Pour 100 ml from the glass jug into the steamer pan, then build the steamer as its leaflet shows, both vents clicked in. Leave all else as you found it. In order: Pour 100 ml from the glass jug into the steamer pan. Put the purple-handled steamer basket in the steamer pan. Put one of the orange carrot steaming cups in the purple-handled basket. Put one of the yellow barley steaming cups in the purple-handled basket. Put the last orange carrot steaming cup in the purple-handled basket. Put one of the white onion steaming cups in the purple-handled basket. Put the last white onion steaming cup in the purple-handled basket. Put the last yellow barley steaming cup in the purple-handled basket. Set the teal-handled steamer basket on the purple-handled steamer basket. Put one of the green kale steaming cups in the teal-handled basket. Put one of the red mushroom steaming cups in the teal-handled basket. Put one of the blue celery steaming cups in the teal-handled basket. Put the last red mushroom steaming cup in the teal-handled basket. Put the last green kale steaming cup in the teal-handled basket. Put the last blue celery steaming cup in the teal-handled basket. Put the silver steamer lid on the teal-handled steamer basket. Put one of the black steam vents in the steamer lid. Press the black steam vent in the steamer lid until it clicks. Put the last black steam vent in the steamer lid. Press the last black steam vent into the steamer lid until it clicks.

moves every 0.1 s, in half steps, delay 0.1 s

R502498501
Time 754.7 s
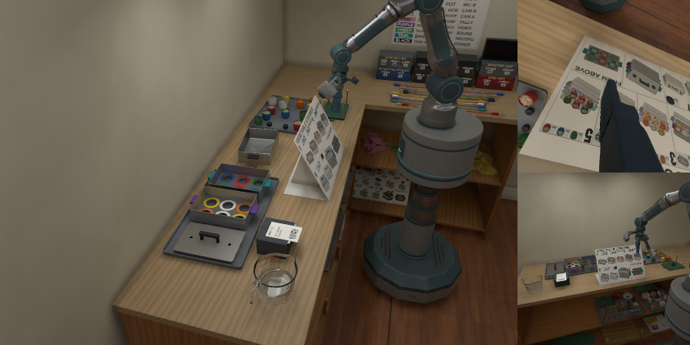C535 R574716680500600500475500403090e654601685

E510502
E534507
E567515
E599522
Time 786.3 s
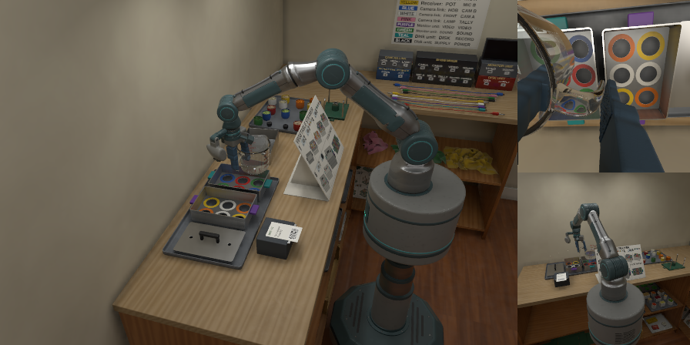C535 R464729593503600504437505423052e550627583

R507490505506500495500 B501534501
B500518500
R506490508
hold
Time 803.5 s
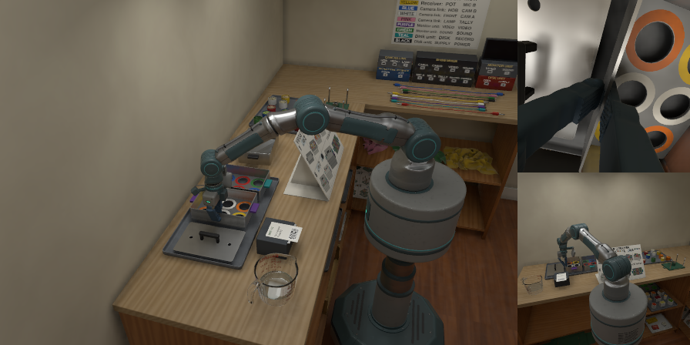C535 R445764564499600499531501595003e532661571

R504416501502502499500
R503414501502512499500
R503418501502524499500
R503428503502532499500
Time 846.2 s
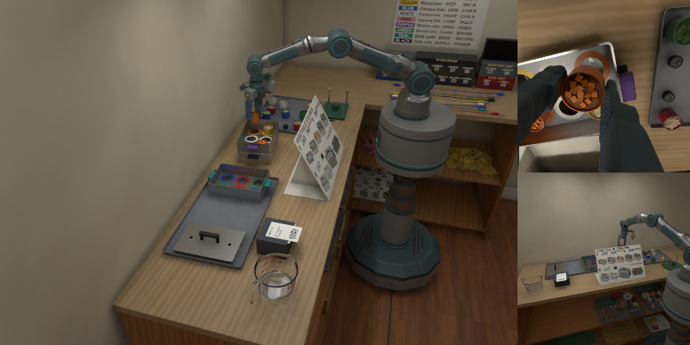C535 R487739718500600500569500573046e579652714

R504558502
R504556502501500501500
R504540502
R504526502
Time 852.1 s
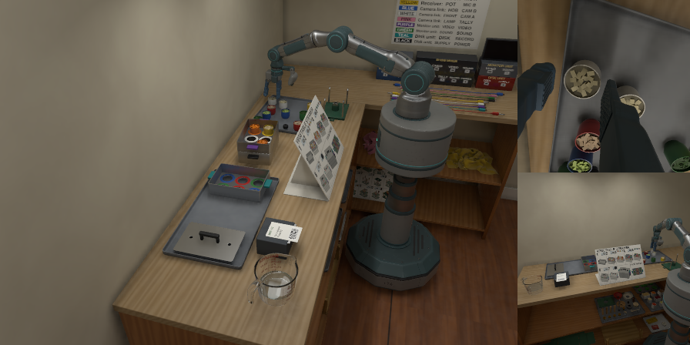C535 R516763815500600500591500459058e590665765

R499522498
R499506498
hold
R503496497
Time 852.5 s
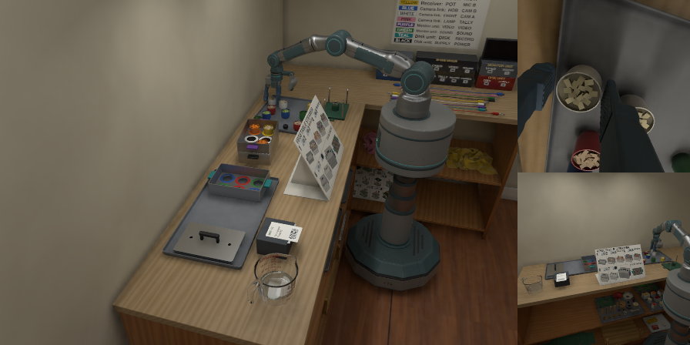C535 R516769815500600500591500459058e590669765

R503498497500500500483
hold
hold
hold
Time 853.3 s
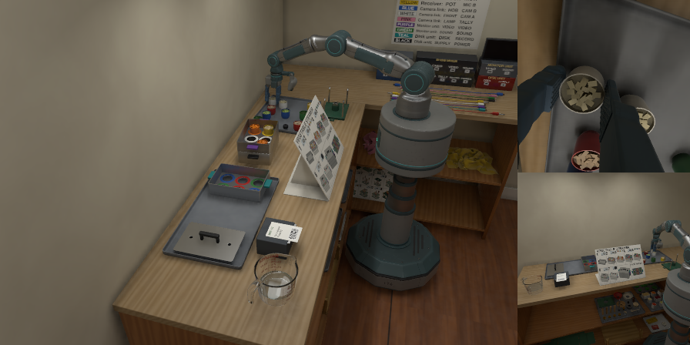C535 R516769815500600500591500459047e589669765

hold
hold
R501478497
R501460497
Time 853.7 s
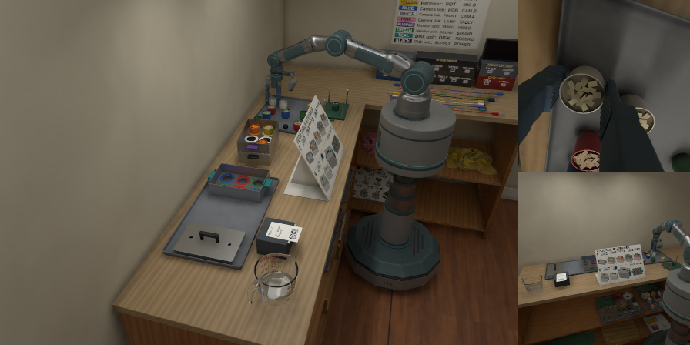C535 R516769815500600500591500459047e589669766

R501444497
R503440492
R498438466502504499500
R493442433502508499500
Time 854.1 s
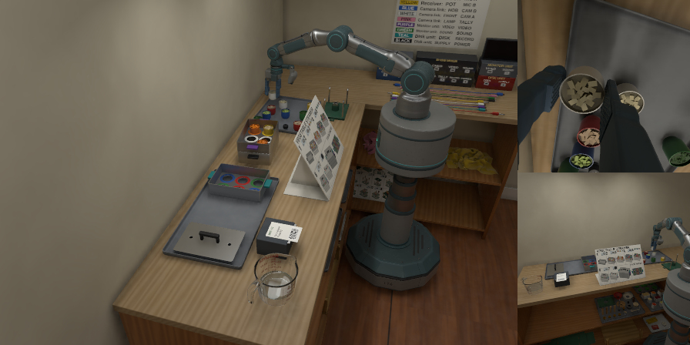C535 R516758815500600500591500459047e591663764

R489454408500512500500
R490466399500514500500
R490472395500514500500
R489472395500514500500
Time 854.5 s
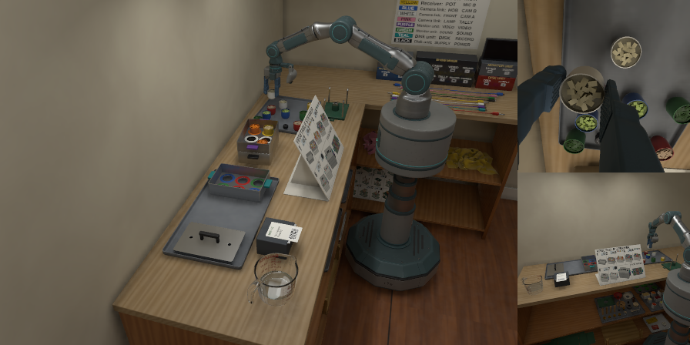C535 R513749795500600501587501451047e591650754

R489472396498514501500
R488472397498514501500
R490472397499514498500
R489474396499512498500
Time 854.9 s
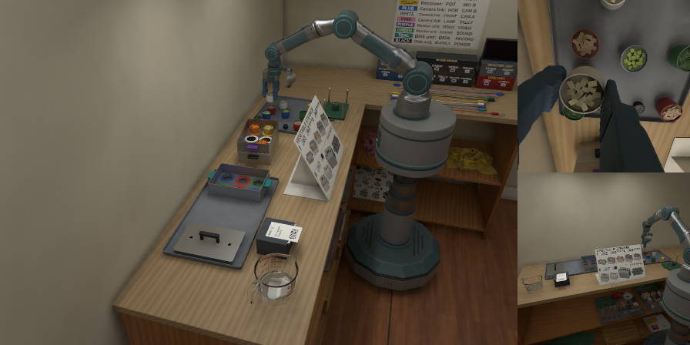C535 R510744773499600501581501442046e592640743

R488478395500512500504
R488480396498514501500
R490484395498514501500
R490486396500514500500
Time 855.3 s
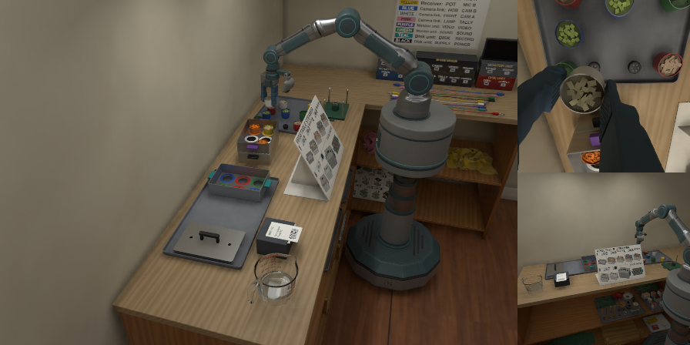C535 R507740751500600501575501434046e591635731

R489492395499514499500
R487496394497514500500
R489498395499514501500
R489496396499514501500
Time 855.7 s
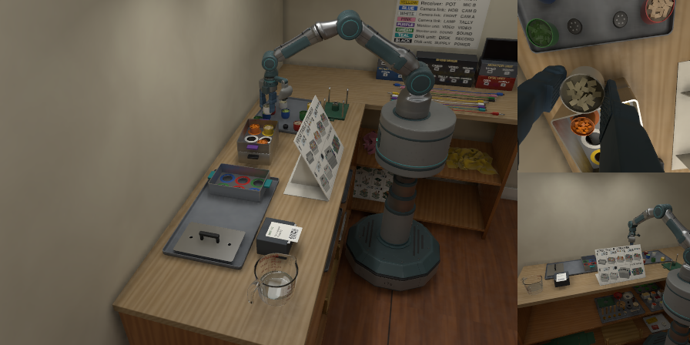C535 R504739728500600501567500426047e590634720

R490496394500514500500
R489498396500514500500
R489496396499514502500
R491496400499512502500
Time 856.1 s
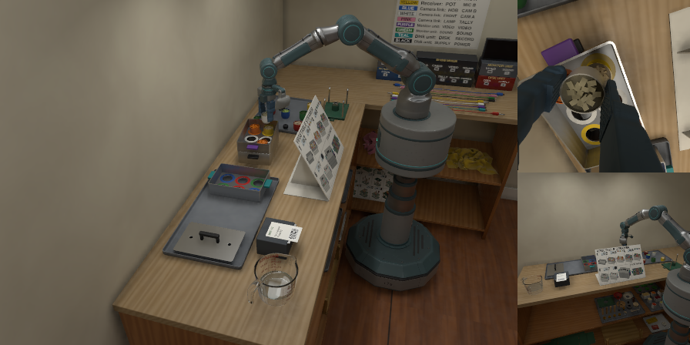C535 R501739705500600501559501419046e589636708

R493496417499510502500
R495498436497508501500
R499496466497506501500
hold
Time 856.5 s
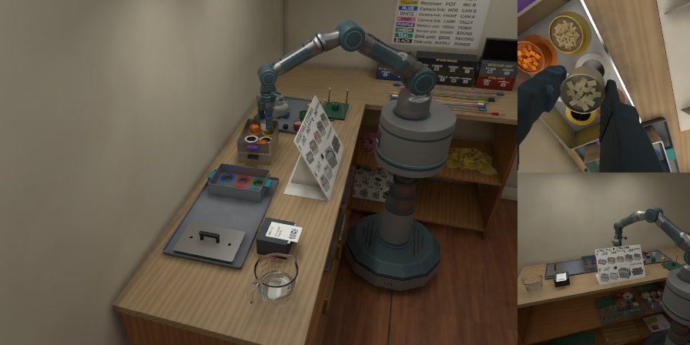C535 R499739688500600501553501415047e587639700

hold
hold
hold
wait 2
R504496505
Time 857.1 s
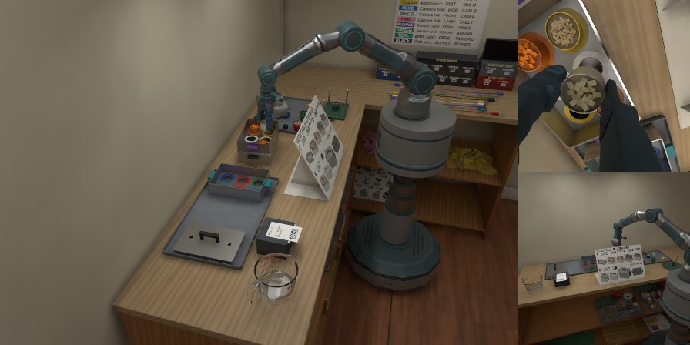C535 R499739688500600500552500415046e587639699

hold
R502496504
hold
hold
R503522502
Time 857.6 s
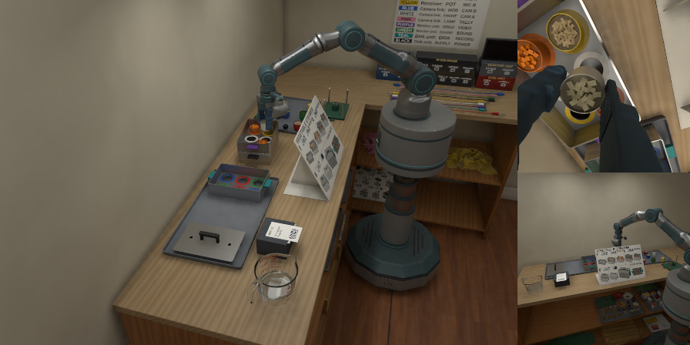C535 R499739688500600500552500415046e587639699

R503548502
R503560502
R502554501
R503540502
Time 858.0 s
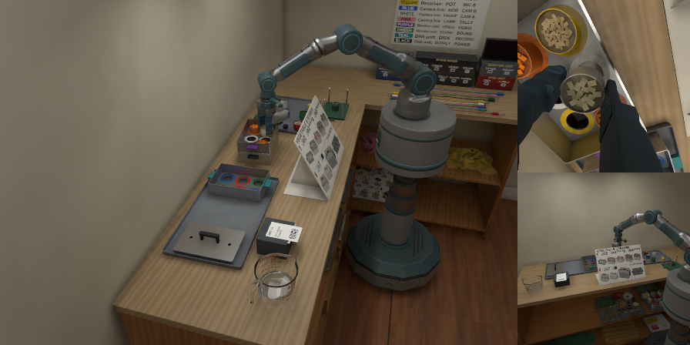C535 R499748688500600500552500415046e585643699

R503524502
R503514502
R503510502
hold
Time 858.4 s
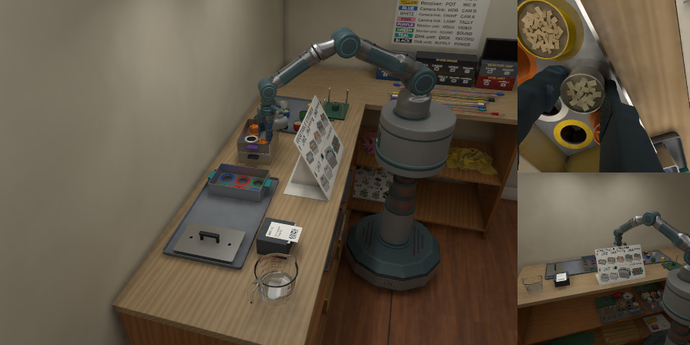C535 R499755688500600500552500415046e583646699

R502498501
hold
hold
R503498499500500500510
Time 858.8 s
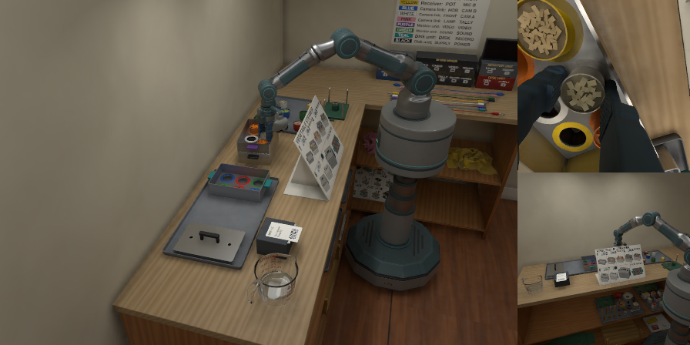C535 R499756689500600500552500415046e583647699

R504498500500500500509
hold
hold
R502496501
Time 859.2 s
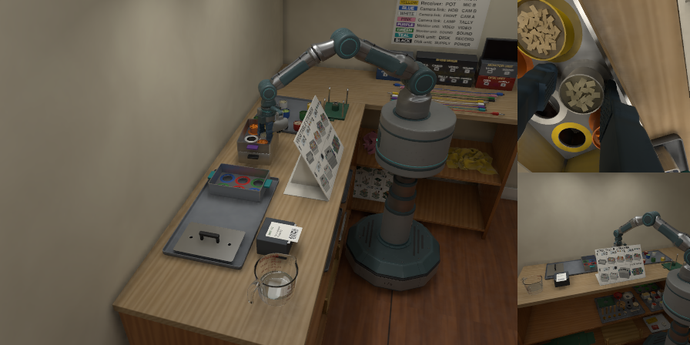C535 R499756688500600500552500415056e583647699

R502492501
R503482499
R504452500
R506424506
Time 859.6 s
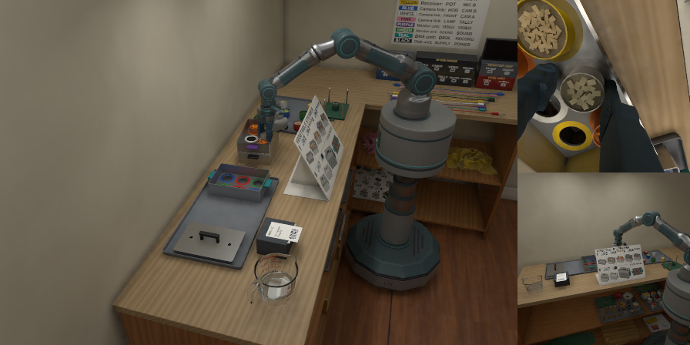C535 R499754688500600500552500415056e583646699

R510416530500506500500
R515426559500512500503
R517444585500516500500
R521460597501520498500
